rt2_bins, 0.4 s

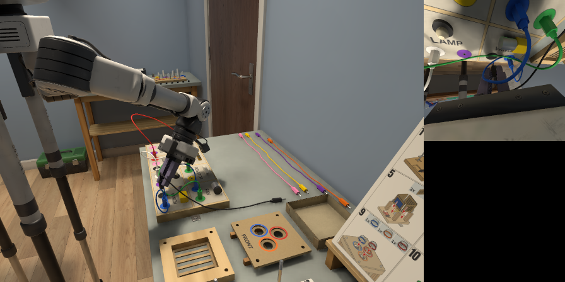R 492 -229 873, -54 -31 -78, 50 -86 0, 12. Base. Camera 455 -869 1285, 25 87 -43, 96 -28 -3

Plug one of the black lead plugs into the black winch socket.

0 127 128 126 128 128 128 255 128 128 128
